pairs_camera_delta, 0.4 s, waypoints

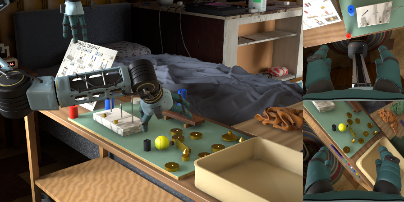R 40 44 1267, 28 45 85, 94 -29 -15, 112, tips 19 -66 131, 19 66 131, -19 66 131, -19 -66 131. L -293 -246 1714, 0 95 31, 46 28 -84, 112, tips 19 66 131, 19 -66 131, -19 -66 131, -19 66 131. Base. Camera 654, 0 -95 -31

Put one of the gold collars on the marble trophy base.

R: position x=+26 y=+27 z=+95 rotation rx=+12.3 ry=+6.7 rz=+19.6 thumb thumb_x=+0 thumb_y=+0 thumb_z=+0 index index_x=+0 index_y=+0 index_z=+0 middle middle_x=+0 middle_y=+0 middle_z=+0 ring ring_x=+0 ring_y=+0 ring_z=+0 | L: position x=-1 y=+0 z=+1 | base forward=+0 left=+0 turn_left=+0.0
